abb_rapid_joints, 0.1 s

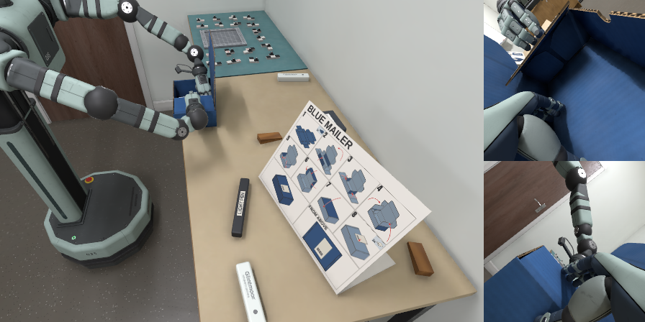R joints 75 24 53 39 -47 -66 -76, 561 -84 861, -3 60 -80, -4 80 60, 65, tips 14 1 105, 17 80 107, 3 77 105, -10 77 103. L joints 90 5 26 45 -15 -39 -75, 612 49 793, 2 -2 -100, -21 98 -2, 81, tips 12 7 104, 17 -87 105, 3 -87 105, -11 -87 102. Torso joints 719. Base. Camera 598 -1027 1511, 12 69 -71, 99 -16 1
T_ROB_R: MoveAbsJ [74.7,23.9,53.5,39.5,-46.6,-65.9,-75.5], vmax, fine, tool0;
T_ROB_R: g_MoveTo 64.9;
T_ROB_R: Set_thumb [13.5,1.4,104.8];
T_ROB_R: Set_index [17.4,80.5,106.8];
T_ROB_R: Set_middle [3.4,77.4,105.0];
T_ROB_R: Set_ring [-10.0,77.3,102.5];
T_ROB_L: MoveAbsJ [89.9,5.3,26.1,44.8,-15.4,-39.2,-74.6], vmax, fine, tool0;
T_ROB_L: g_MoveTo 80.6;
T_ROB_L: Set_thumb [12.4,6.8,103.5];
T_ROB_L: Set_index [17.3,-86.7,105.0];
T_ROB_L: Set_middle [3.2,-86.7,104.9];
T_ROB_L: Set_ring [-10.9,-86.7,101.9];
Set_torso [719.4];
Set_base [0.0,0.0,0.0];

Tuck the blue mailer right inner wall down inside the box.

T_ROB_R: MoveAbsJ [80.2,22.4,43.4,42.8,-46.5,-60.1,-74.3], vmax, fine, tool0;
T_ROB_R: g_MoveTo 49.2;
T_ROB_R: Set_thumb [12.8,8.6,105.3];
T_ROB_R: Set_index [17.4,82.5,107.0];
T_ROB_R: Set_middle [2.9,75.6,105.0];
T_ROB_R: Set_ring [-10.0,77.1,102.5];
T_ROB_L: MoveAbsJ [88.1,4.4,25.8,42.4,-14.4,-40.3,-74.5], vmax, fine, tool0;
T_ROB_L: g_MoveTo 65.8;
T_ROB_L: Set_thumb [11.7,3.1,103.6];
T_ROB_L: Set_index [17.2,-86.7,105.1];
T_ROB_L: Set_middle [2.2,-83.2,106.8];
T_ROB_L: Set_ring [-10.9,-86.6,101.9];
